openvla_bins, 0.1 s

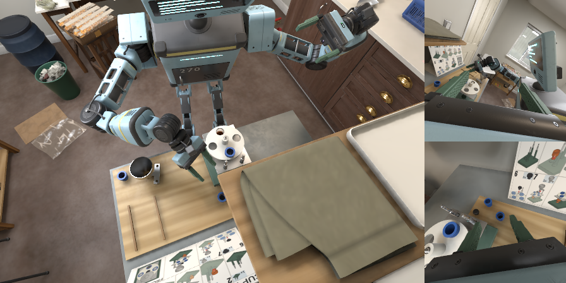R -20 103 729, 58 70 42, -59 72 -38, 62. L 306 -307 639, -88 44 -15, -46 -88 11, 110. Base. Camera 900, 0 -46 -89

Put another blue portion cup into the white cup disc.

133 142 133 128 122 116 143 128 128 128 128 128 128 255 128 128 128
